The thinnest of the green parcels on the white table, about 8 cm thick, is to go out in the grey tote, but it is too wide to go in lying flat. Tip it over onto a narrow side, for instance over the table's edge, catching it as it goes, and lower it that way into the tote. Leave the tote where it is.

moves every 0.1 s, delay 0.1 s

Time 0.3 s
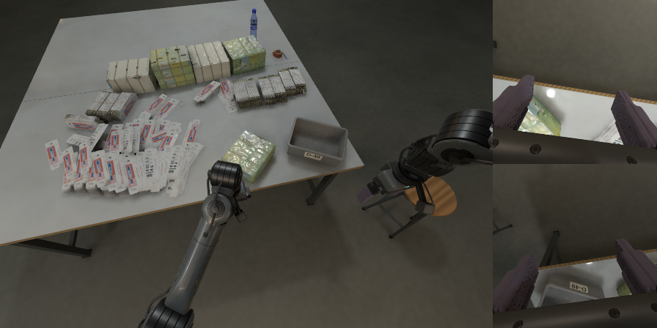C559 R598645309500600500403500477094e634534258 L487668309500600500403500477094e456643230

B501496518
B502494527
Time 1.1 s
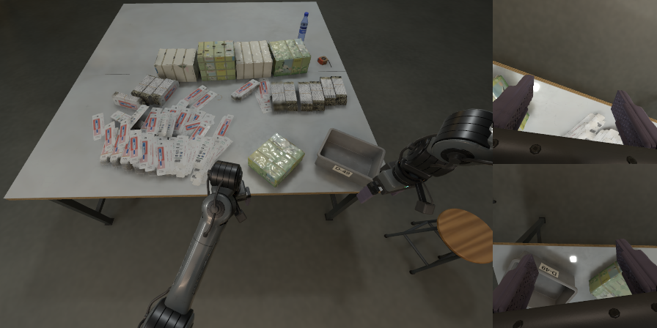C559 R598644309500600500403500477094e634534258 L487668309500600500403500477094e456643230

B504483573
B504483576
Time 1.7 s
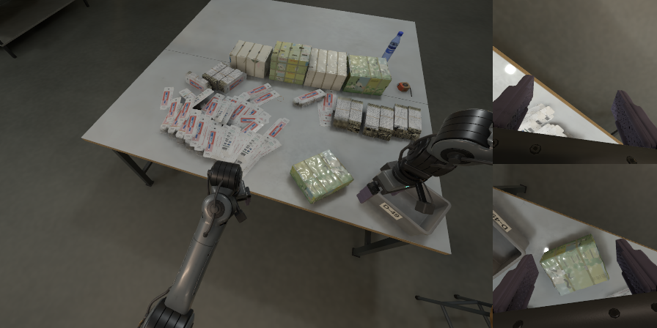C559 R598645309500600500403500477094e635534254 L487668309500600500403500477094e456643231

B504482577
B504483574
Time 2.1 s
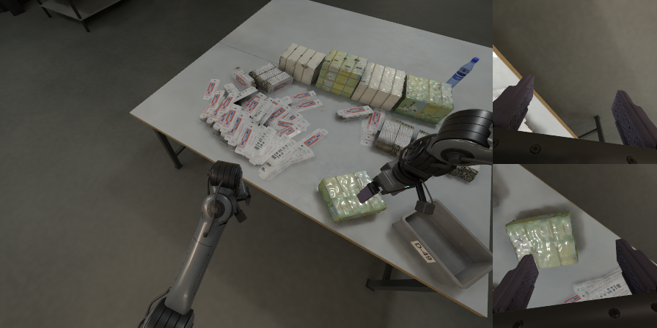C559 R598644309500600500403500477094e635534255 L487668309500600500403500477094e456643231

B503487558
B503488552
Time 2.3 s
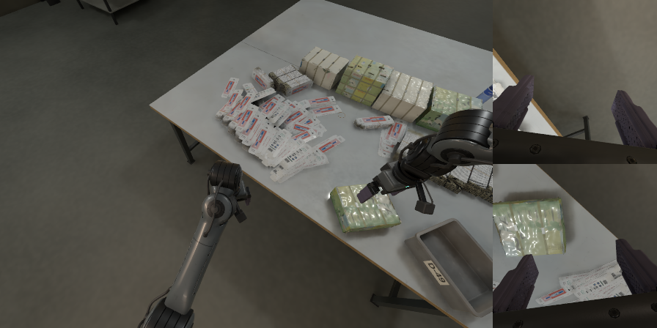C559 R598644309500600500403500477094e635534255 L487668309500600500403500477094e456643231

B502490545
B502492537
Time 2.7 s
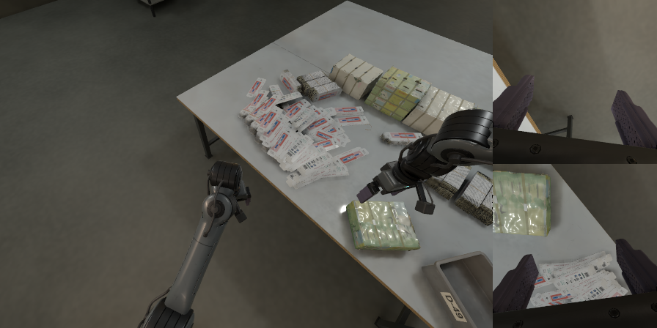C559 R598645309500600500403500477094e634534257 L487668309500600500403500477094e456643230

B500497510
hold
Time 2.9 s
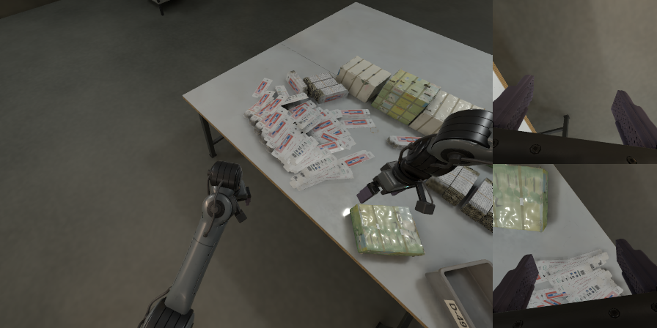C559 R598645309500600500403500477094e634534258 L487668309500600500403500477094e456643230

hold
hold
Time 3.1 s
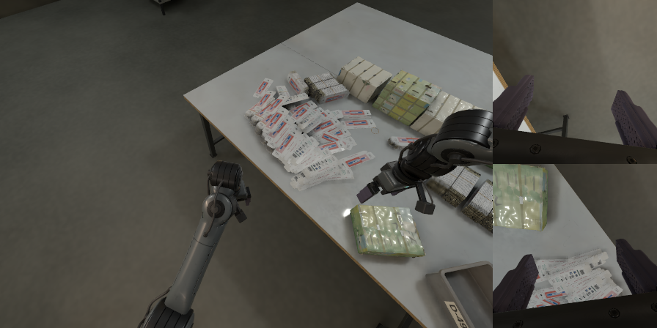C559 R598645309500600500403500477094e634534258 L487668309500600500403500477094e456643230

hold
R505503500501503499500
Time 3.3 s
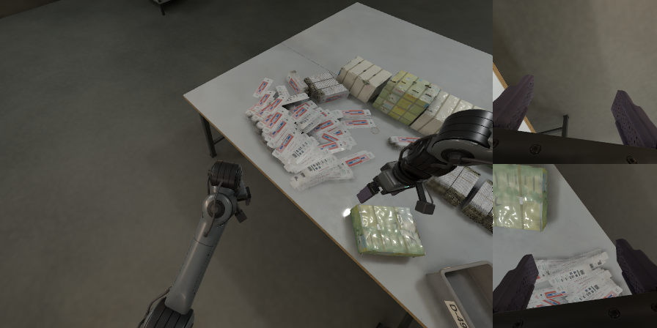C559 R598644309500600500403500477094e634534258 L487668309500600500403500477094e456643230

R510506500501506499500
R518510500502510498500
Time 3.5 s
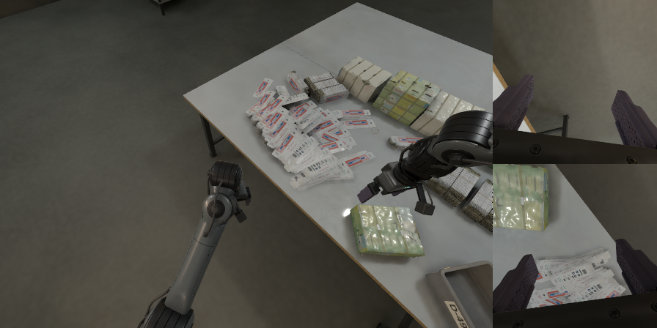C559 R600646309501600501402501481094e635535258 L487668309500600500403500477094e456643230

R525514500504514497500
R529517499504516496500
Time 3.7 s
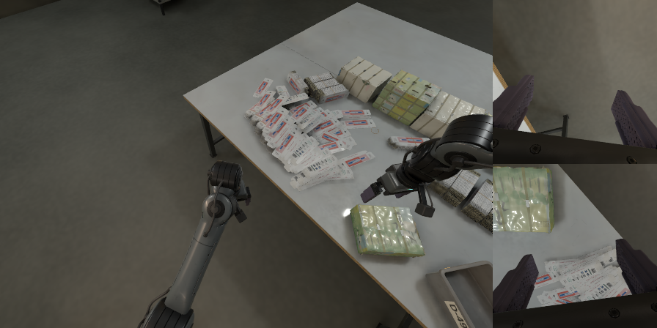C559 R604648309503600503401503489094e636537257 L487668309500600500403500477094e456643230

R530517500505517496500
R531517500505517496500
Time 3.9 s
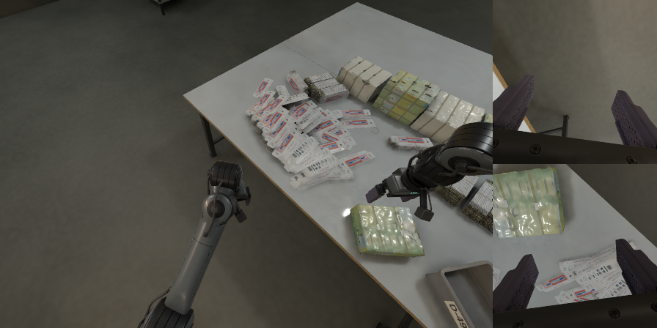C559 R612653309507600506400507505094e640542253 L487668309500600500403500477094e456643230

R531517500504517496500e506509494
R531517500504517496500
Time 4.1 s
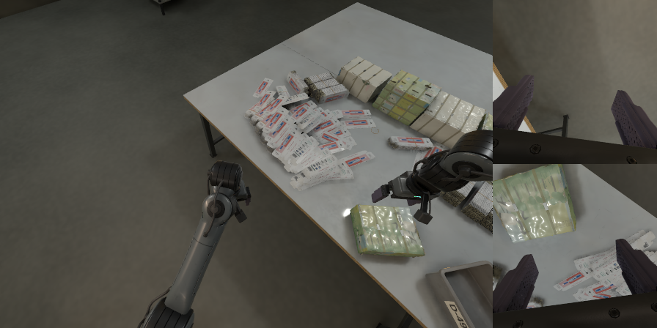C559 R617656309510599508401508515094e641543252 L487668309500600500403500477094e456643230

R531517499505517496500
R531517499505517496500
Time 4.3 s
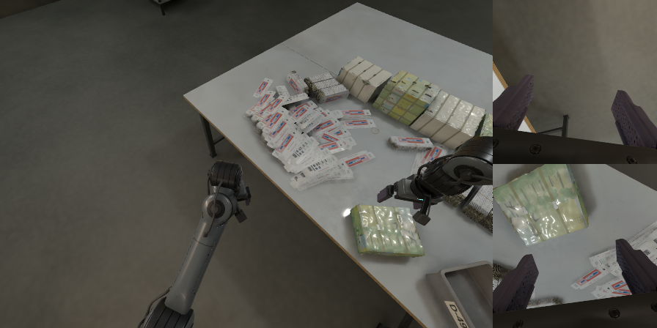C559 R626660309515598510406511532094e643546250 L487668309500600500403500477094e456643230

R531517499505518496500
R531517500505518496500
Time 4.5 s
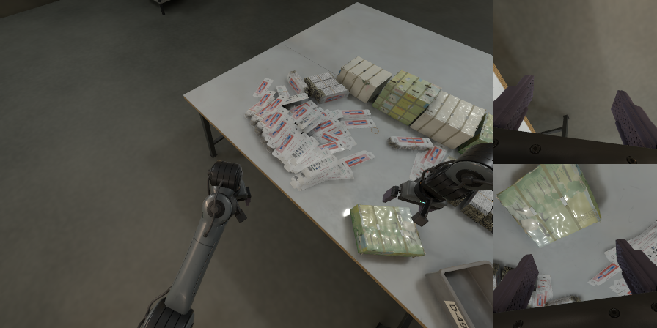C559 R633664309519598511411512545094e644549249 L487668309500600500403500477094e456643230

R531517499504517496500
R531517499504517496500e503512499
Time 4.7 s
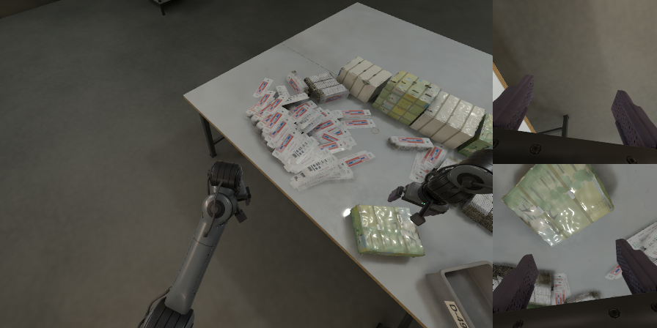C559 R638667309522597512417513554094e644550249 L487668309500600500403500477094e456643230

R531517499505517496500
R531517499505517496500
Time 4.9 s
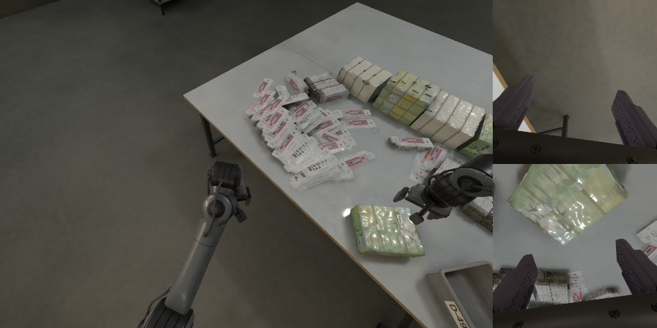C559 R645671309527596512425513565094e645554249 L487668309500600500403500477094e456643230

R530517498504517496500
R530516498504517496500
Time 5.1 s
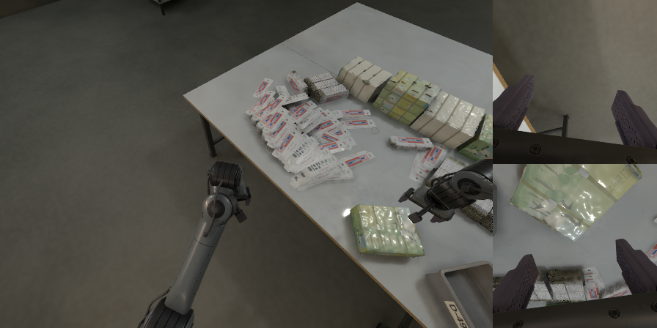C559 R653676308532594510437513577094e646560248 L487668309500600500403500477094e456643230

R531516499505517496500
R531517499505517496500
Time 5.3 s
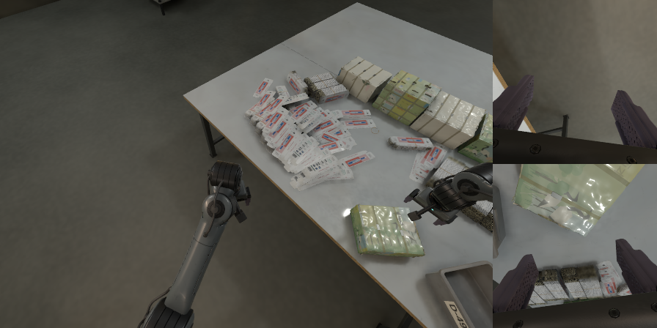C559 R660679308536593509448511585094e647566246 L487668309500600500403500477094e456643230

R531517499504517496500
R531517499504517496500
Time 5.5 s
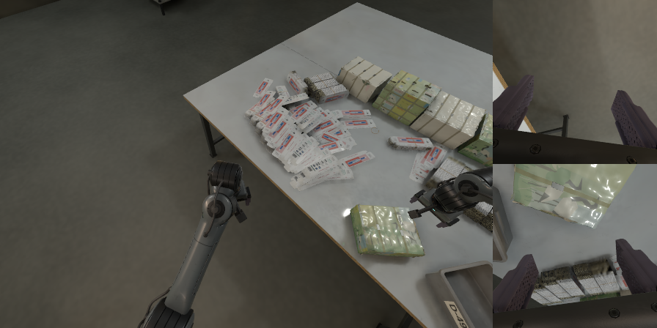C559 R666682308539592508457510590094e648570245 L487668309500600500403500477094e456643230

R530517498505517496500
R530517498505517495500
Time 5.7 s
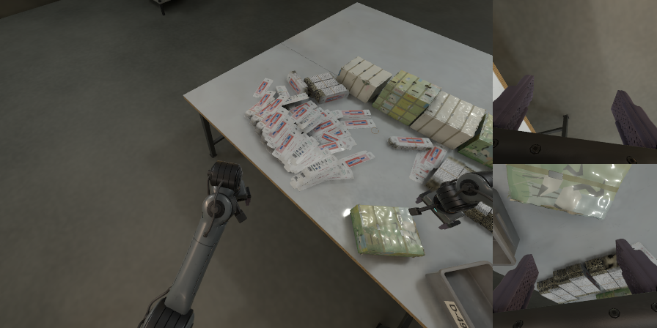C559 R673686307542591505470508595094e648578243 L487668309500600500403500477094e456643230

R530516499505517495500
R529516499504516496500
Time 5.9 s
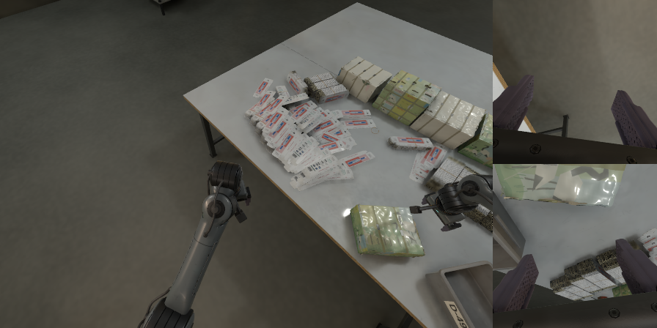C559 R679690307546589503483506598094e647586242 L487668309500600500403500477094e456643230

R527514499504515497500
R520511499503512497500
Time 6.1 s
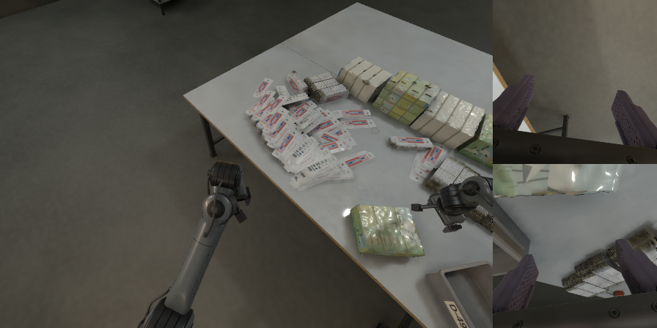C559 R687694306548588499499502600094e644595243 L487668309500600500403500477094e456643230

R513507499502507498500
R506503500502503499500
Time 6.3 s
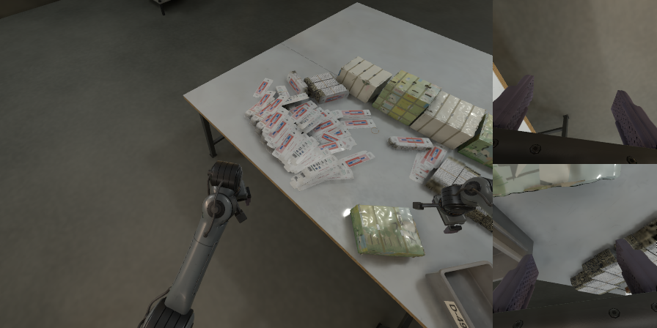C559 R690696306549587497505501600094e642598244 L487668309500600500403500477094e456643230

hold
hold
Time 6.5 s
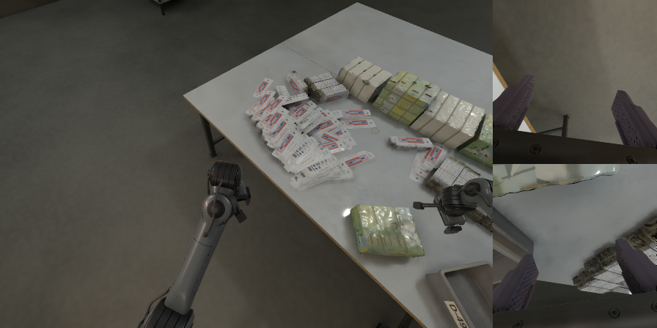C559 R690696306550587497505500600094e642598244 L487668309500600500403500477094e456643230

hold
R500501500 L500501500
R500505500e499507500 L500505500e500506500
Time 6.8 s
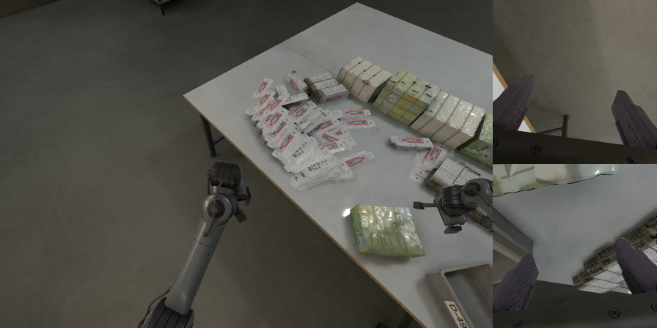C559 R690696306550587498505500600094e642598244 L487668309500600500403500477094e456643230

R500513500e499515500 L500513500e500514500
R500521500e499521501 L500520499e500520500
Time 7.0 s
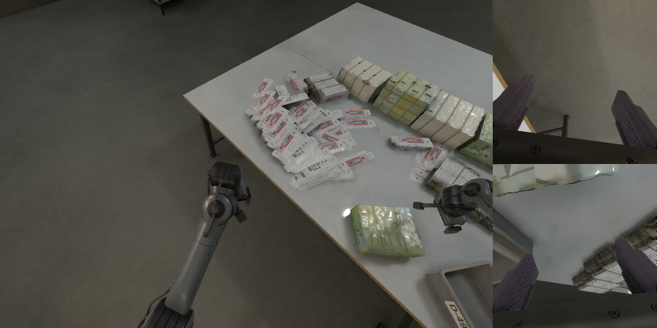C559 R691696306550587498505500600094e642598244 L487668309500600500403500477094e456643230

R500524500e498524502 L500524499e500522499
R499524500e498524501 L500524500e500521499
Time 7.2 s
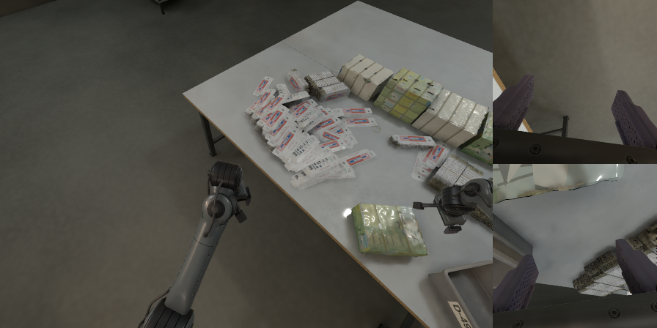C559 R691697306550587497505500600094e642600244 L487669309500600500403500477094e456645229

R499521500500500500500e499520501 L500521500e500520500
R500514500e502515500 L500514500e500519502
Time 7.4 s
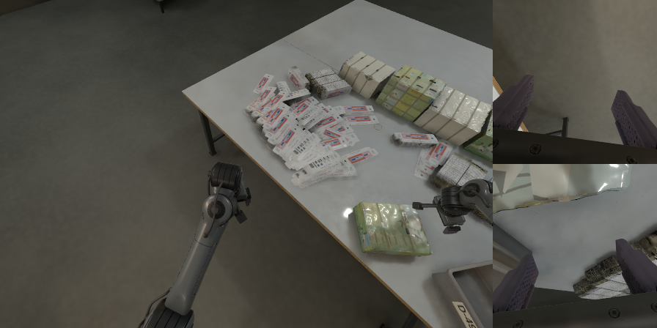C559 R690698306550587497505500600094e642601244 L487669309500600500403500477094e456645229

hold
hold
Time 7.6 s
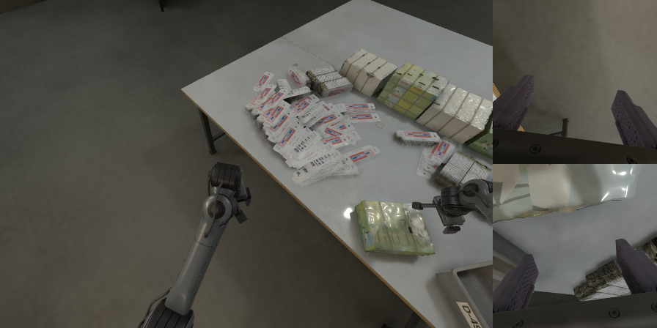C559 R690697306550587497505500600094e642599244 L487668309500600500403500477094e456643230

hold
hold
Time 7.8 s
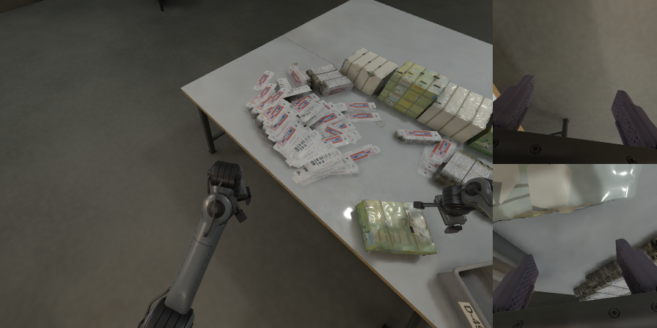C559 R691696306550587497505500600094e642598244 L487667309500600500403500477094e456643230

hold
R501506500
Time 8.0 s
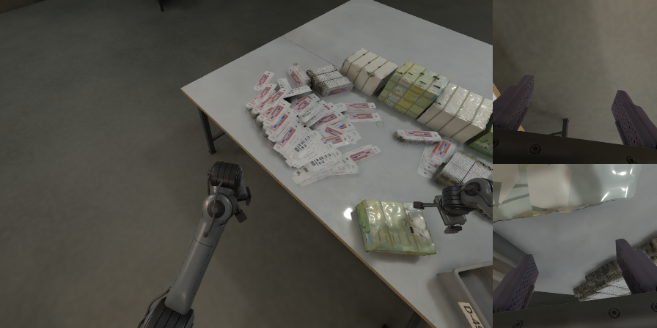C559 R690696306550587497505500600094e642598244 L487668309500600500403500477094e456643230

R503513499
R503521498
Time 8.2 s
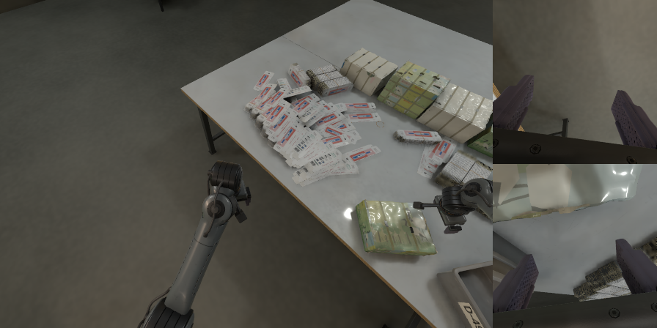C559 R691698306550587497506500600094e641600244 L487668309500600500403500477094e456643230

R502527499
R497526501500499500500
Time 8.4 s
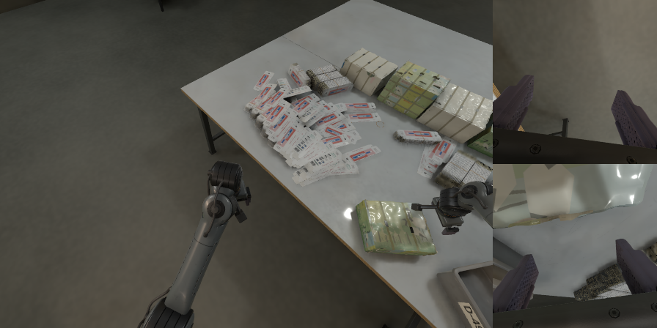C559 R692701306550587497506500600094e640602245 L487668309500600500403500477094e456643230

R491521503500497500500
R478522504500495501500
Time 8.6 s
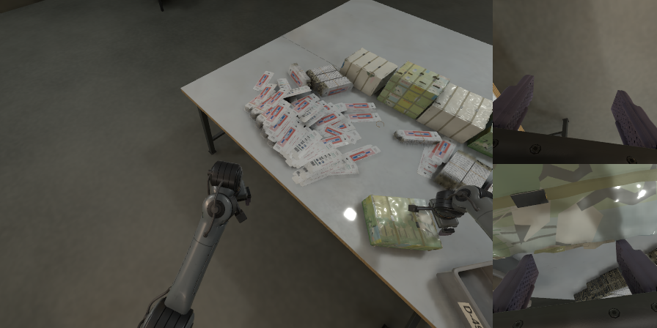C559 R693705306551586497506500600094e638605246 L488668309500600500403500477094e456643230

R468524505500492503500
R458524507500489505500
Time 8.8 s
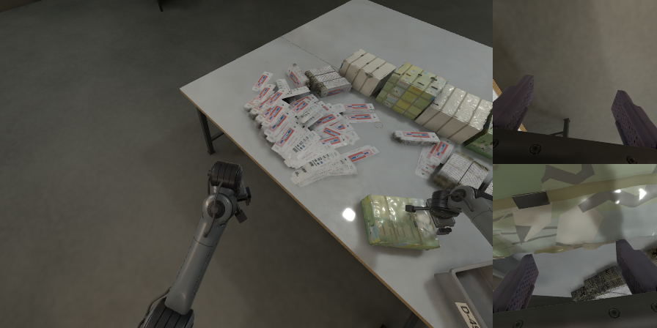C559 R692705308553585498504500600094e637606246 L488668309501600500403501477094e455643229

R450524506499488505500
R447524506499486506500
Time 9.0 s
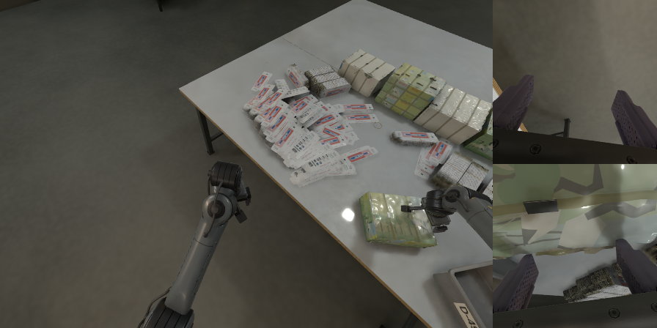C559 R686705311554584503495500600094e638606244 L488668309501600500403501477094e455643229

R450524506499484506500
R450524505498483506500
